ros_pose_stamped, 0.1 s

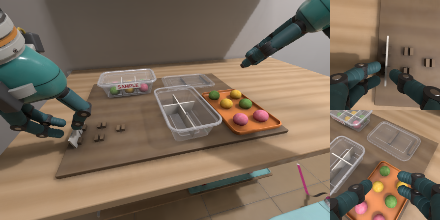R 452 -291 144, 52 36 -78, 57 -82 1, 37, tips 0 -27 146, 12 26 147, -12 26 147. L 419 108 61, 33 0 -95, -1 -100 -1, 12, tips 0 15 146, 12 -14 147, -12 -14 147. Base. Head -14 36. Camera 192 -22 233, 78 -20 -59, -25 -97 0
right_pose: {position: {x: 0.4523, y: -0.2911, z: 0.1440}, orientation: {x: -0.899, y: -0.284, z: -0.320, w: 0.097}}
right_gripper: {position: 0.0366}
right_thumb: {thumb_x: 0.0000, thumb_y: -0.0275, thumb_z: 0.1458}
right_index: {index_x: 0.0115, index_y: 0.0262, index_z: 0.1466}
right_middle: {middle_x: -0.0115, middle_y: 0.0262, middle_z: 0.1466}
left_pose: {position: {x: 0.4188, y: 0.1076, z: 0.0614}, orientation: {x: -0.986, y: 0.007, z: -0.165, w: 0.003}}
left_gripper: {position: 0.0120}
left_thumb: {thumb_x: 0.0000, thumb_y: 0.0150, thumb_z: 0.1455}
left_index: {index_x: 0.0115, index_y: -0.0142, index_z: 0.1468}
left_middle: {middle_x: -0.0115, middle_y: -0.0140, middle_z: 0.1466}
base: {forward: 0.0000, left: 0.0000, turn_left: 0.000}
head: {pan: -0.249, tilt: 0.630}

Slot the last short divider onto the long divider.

right_pose: {position: {x: 0.4523, y: -0.2910, z: 0.1435}, orientation: {x: -0.899, y: -0.284, z: -0.320, w: 0.097}}
right_gripper: {position: 0.0368}
right_thumb: {thumb_x: 0.0000, thumb_y: -0.0273, thumb_z: 0.1460}
right_index: {index_x: 0.0115, index_y: 0.0269, index_z: 0.1463}
right_middle: {middle_x: -0.0115, middle_y: 0.0269, middle_z: 0.1463}
left_pose: {position: {x: 0.4212, y: 0.1054, z: 0.0489}, orientation: {x: -0.985, y: 0.007, z: -0.170, w: 0.002}}
left_gripper: {position: 0.0122}
left_thumb: {thumb_x: 0.0000, thumb_y: 0.0142, thumb_z: 0.1455}
left_index: {index_x: 0.0115, index_y: -0.0135, index_z: 0.1468}
left_middle: {middle_x: -0.0115, middle_y: -0.0133, middle_z: 0.1465}
base: {forward: -0.0002, left: 0.0000, turn_left: 0.000}
head: {pan: -0.250, tilt: 0.627}
